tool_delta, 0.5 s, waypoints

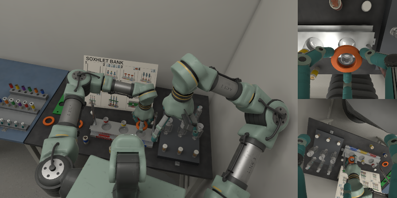R 137 577 409, 0 100 0, -95 0 31, 142, tips 0 -82 147, 71 41 147, -71 41 147. L 56 888 623, 0 100 0, 93 0 36, 55, tips 0 34 146, 32 -18 146, -31 -18 146. Base. Camera 1008, 8 74 67, 99 -10 0

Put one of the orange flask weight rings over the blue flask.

R500500500500500500500 L500500541500500500485t500491498i488507497m512506497
